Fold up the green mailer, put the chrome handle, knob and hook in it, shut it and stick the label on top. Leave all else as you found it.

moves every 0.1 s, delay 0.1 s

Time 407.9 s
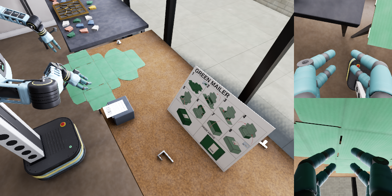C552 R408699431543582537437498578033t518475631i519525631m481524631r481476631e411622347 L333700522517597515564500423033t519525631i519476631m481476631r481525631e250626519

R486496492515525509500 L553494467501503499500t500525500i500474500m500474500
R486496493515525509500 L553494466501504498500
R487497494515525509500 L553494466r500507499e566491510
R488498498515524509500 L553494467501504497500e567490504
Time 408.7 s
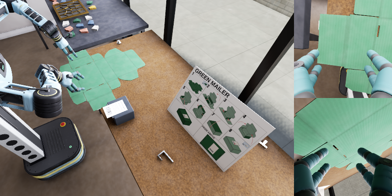C552 R400698429548579538492461592058t518463631i519537631m481536631r481464631e410632345 L369697501521597516558501419095t519556631i519444631m481445631r481555631e293621527

R489502502514525509500 L553494468
R487502502514525508500 L553494467501504497500
R486503502515525508500 L552494467501504498500
R484504502515525508500 L552494468501504497500
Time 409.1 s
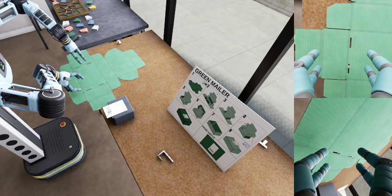C552 R397698430551578536523447582058t518463631i519537631m481536631r481464631e410638348 L387696490523596516555500417095t519556631i519444631m481444631r481556631e313621521

R483505501515524509500e494521512 L550497470501503498500
R479507499515524509500e493522513 L541508475501503497500
R476509498515524508500 L529520483
R470516493512521507500 L515531491
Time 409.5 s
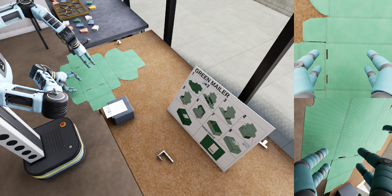C552 R392700431554577534550438560058t518463631i519537631m481536631r481464631e408645352 L404695479525596516552501415095t519556631i519444631m481444631r481556631e328623511

R466521490510516506500 L506535497
R471525490506510504500 L500531501
R482524495 L499524501
R500520506e497505505 L499518501
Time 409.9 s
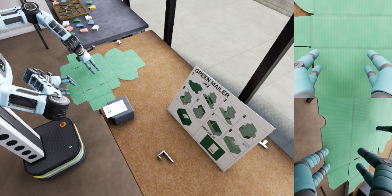C552 R382706428555577533565436540058t518463631i519537631m481536631r481464631e404656356 L408706477526595516551500414095t519556631i519444631m481444631r481556631e333629507

R515513515e502496505 L499515500
R517497515 L498514501
R512481509
R506470505 Lr500502501
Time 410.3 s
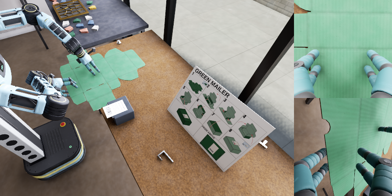C552 R384711431556577532566436539058t518463631i519537631m481536631r481463631e404656358 L409708477527595516551500414095t519556631i519444631m481443630r481555631e333630506

R506466504
R510466506
R514467508t500503500i500496500m500496500r500505500e508483502 L498514501
R518469511t500507499i500490499m500490499r500510499
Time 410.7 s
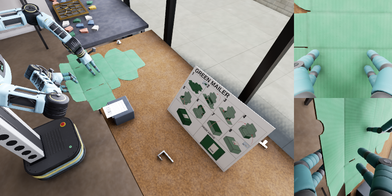C552 R386701432555577533566436539060t518461631i519537631m481536631r481461631e405653357 L409708477527595515551499414095t519556631i519444631m481443630r481555631e333630506

R521473513t500510499i500486498m500486498r500515498 Lm500502502
R525478515t500508499i500490498m500490498r500513498 Lr500503501
R528484517t500508499i500494499m500494499r500511499 L498514501501500500500r500503500
R530491518i500499500m500498500r500508499
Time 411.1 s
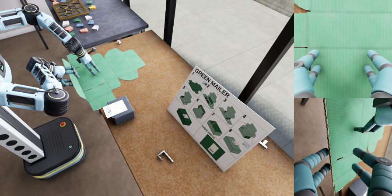C552 R392692436555577532566436539043t518466631i519526630m481525630r481467631e408647358 L409708477527595515551499414095t519556631i519444631m481443631r481555631e333630506

R531497518t500503500i500501501m500501501r500505500 Lr500504500
R530503517i500503501m500503501r500503500e502494501
R527507516t500500501i500503501m500504501r500501500e501496502 Lm500503502r500504500
R522510513i500503500r500501500e501497502
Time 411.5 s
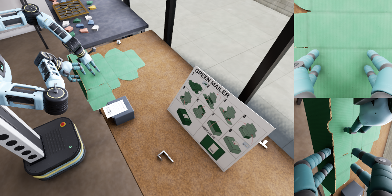C552 R402690442555577532566436539040t518469631i519526630m481525630r481469631e409645358 L409708477527595515551500414095t519556631i519444631m481443631r481555631e333630506

R517510510t500496500i500508500m500509500r500497500 Lm500503501r500505499
R511507507i500508500r500496500
R504503503m500507500
R491494495
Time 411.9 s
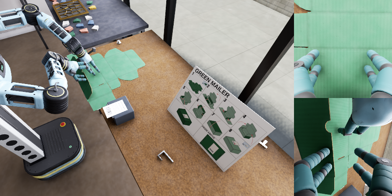C552 R408693446555577532566436539050t518465631i519532631m481532631r481467631e409644359 L409708477526595515551500414095t519556631i519444631m481444631r481555631e333630506

R479487488 Lm500503501
R469486481t500499500i500501500
R464491478i500502500m500502500r500497500
R461498477t500498500r500497500e498506501 Lr500505500
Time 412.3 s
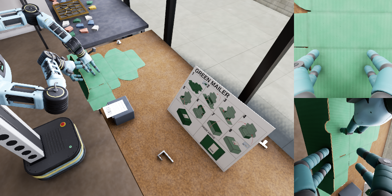C552 R403689443555577533566436539054t518464631i519535631m481535631r481465631e409644358 L409708477526595515551500414095t519556631i519444631m481444631r481556631e333630506

R461503477t500499500r500497500e497508504
R472504484
R485503491r500500501
R495501497
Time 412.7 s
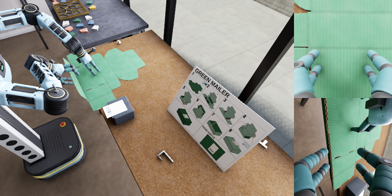C552 R390689435555576533566435539057t518463631i519536631m481536631r481462631e408646358 L409708477526595515551500414095t519556631i519444631m481444631r481556631e333630506

Rr500501500
Lm500503502r500506499
hold
hold
hold
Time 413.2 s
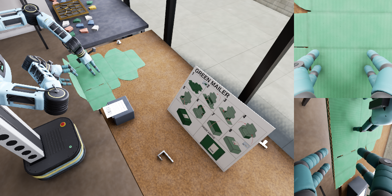C552 R389689434555577533566436539057t518463631i519536631m481536631r481463631e408647358 L409708477526595515551500414095t519556631i519444631m481444631r481556631e333630506

R501501502
hold
hold
hold
R507506494505511505500t500495500i500506500m500506500r500494500
